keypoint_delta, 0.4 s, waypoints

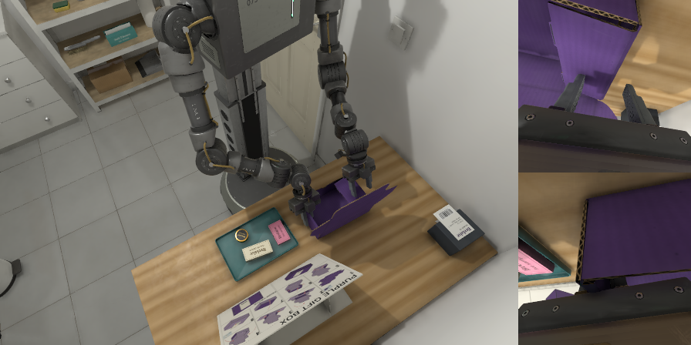R 121 1089 428, 18 87 -45, 87 8 49, 13. L 323 1022 526, 24 87 -42, 88 -1 48, 60. Base. Camera 1851, -5 86 51, 100 6 0

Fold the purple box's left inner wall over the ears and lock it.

R500508503505498498497498494 L495549504482496485541500517 B500500500
